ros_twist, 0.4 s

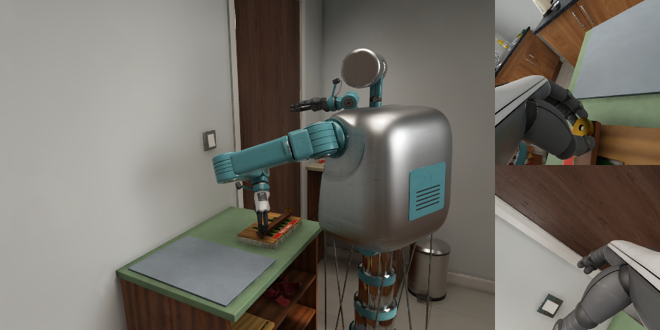R 463 -28 507, 37 93 -3, 90 -37 -23, 96, tips 15 -12 123, 21 106 124, 4 106 125. L 315 273 71, 0 1 -100, 92 -39 0, 24, tips 14 -27 125, 24 -65 125, 6 -66 126. Base. Camera -719 957 615, 83 -51 -23, -53 -85 -4

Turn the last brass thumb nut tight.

right_twist: {linear: {x: 0.000, y: 0.000, z: 0.000}, angular: {x: 0.00, y: 0.00, z: 0.00}}
right_gripper: {position: 0.096}
right_thumb: {thumb_x: 0.000, thumb_y: 0.000, thumb_z: 0.000}
right_index: {index_x: 0.000, index_y: 0.000, index_z: 0.000}
right_middle: {middle_x: 0.000, middle_y: 0.000, middle_z: 0.000}
left_twist: {linear: {x: 0.000, y: -0.001, z: 0.000}, angular: {x: -0.01, y: 0.00, z: 0.76}}
left_gripper: {position: 0.031}
left_thumb: {thumb_x: 0.001, thumb_y: 0.010, thumb_z: 0.001}
left_index: {index_x: 0.000, index_y: -0.013, index_z: 0.000}
left_middle: {middle_x: 0.000, middle_y: -0.014, middle_z: 0.001}
cmd_vel: {linear: {x: 0.000, y: 0.000}, angular: {z: 0.000}}
